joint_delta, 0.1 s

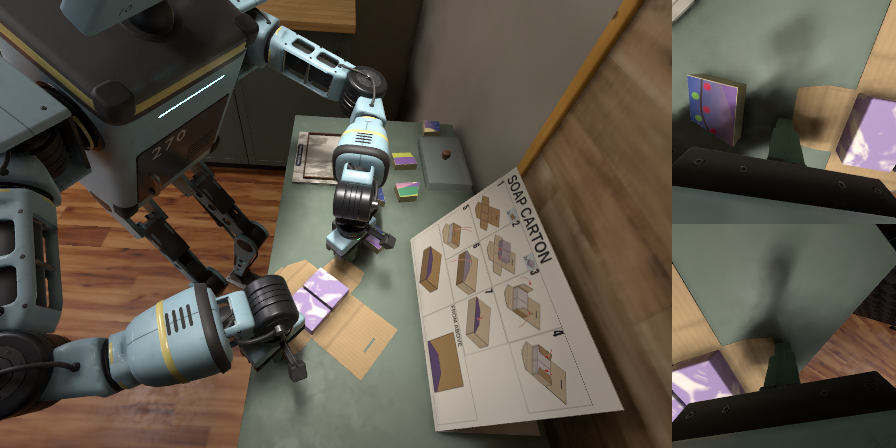R joints 94 45 -77 101 70 -92 68, 502 -251 13, -2 -7 -100, -24 -97 8, 0. L joints 105 12 -91 83 74 -87 57, 520 30 13, 2 7 -100, -25 -96 -7, 0. Torso joints 372. Base. Camera 673 -382 695, -26 55 -79, 87 49 5

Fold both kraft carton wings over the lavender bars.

R506490504483522486488501 L503509501527485508519501 B500500500
